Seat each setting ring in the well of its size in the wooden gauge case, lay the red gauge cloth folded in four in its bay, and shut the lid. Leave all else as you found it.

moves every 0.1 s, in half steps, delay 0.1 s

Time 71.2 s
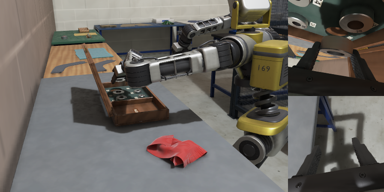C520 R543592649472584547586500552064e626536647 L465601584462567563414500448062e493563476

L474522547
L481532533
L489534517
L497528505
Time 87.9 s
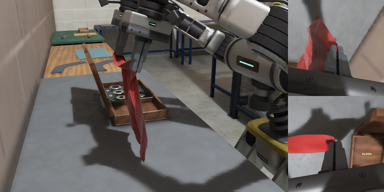C520 R477545469470595492451492587002e518515537 L492544414471595491414470459002e557519373

hold
hold
hold
hold
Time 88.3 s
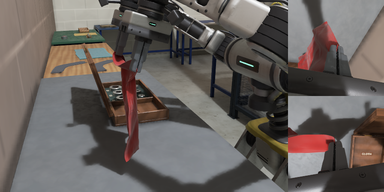C520 R477545469470595492451492587002e518515537 L492544414471595491414470459002e557519373

hold
hold
hold
hold
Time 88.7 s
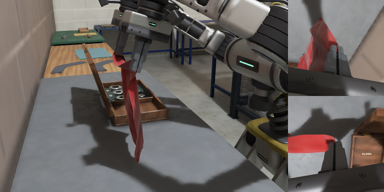C520 R477545469470595492451492587002e518515537 L492544414471595491414470459002e557519373

hold
hold
hold
hold
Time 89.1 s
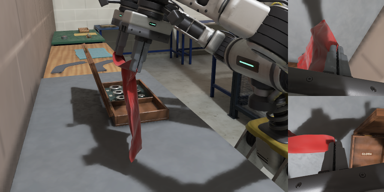C520 R477545469470595492451492587002e518515537 L492544414471595491414470459002e557519373

hold
hold
hold
hold
